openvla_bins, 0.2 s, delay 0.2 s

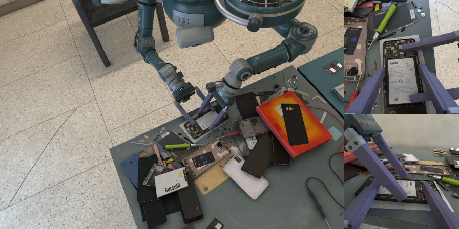R 112 4 1011, 57 74 -36, -82 56 -15, 79. L 124 17 1002, -41 69 59, -50 -71 49, 66. Camera 1665, -12 -50 -86

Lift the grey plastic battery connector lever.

124 126 131 128 128 128 255 128 128 128 128 128 128 210
